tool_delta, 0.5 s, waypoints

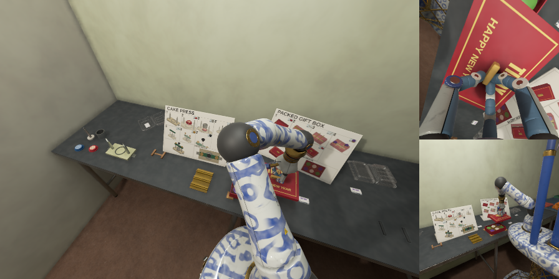R 324 659 375, 0 100 -1, 31 1 95, 7, tips 0 -15 146, 6 8 145, -7 7 144. Base. Camera 812, 0 73 68, 100 0 0

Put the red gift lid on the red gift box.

R565501556500500502493t500518490i487485489m512487490 B500500500
